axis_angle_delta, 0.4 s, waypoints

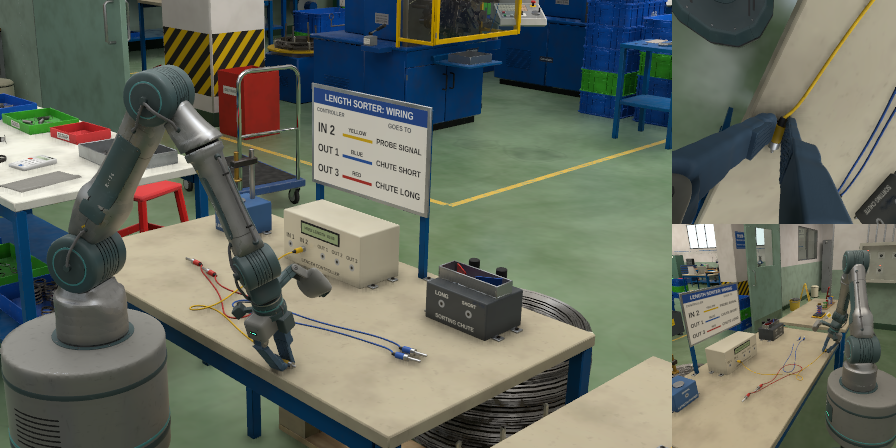R 136 -413 831, 33 -7 -94, 92 -18 34, 11. Base. Camera -1452 -1263 1735, 86 40 -32, 42 -91 1

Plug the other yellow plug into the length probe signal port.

position: 2.4 -0.3 4.9; rotation: 0.30 0.43 0.85 0.4; gripper: 0.0
base: 0.1 0.0 0.0
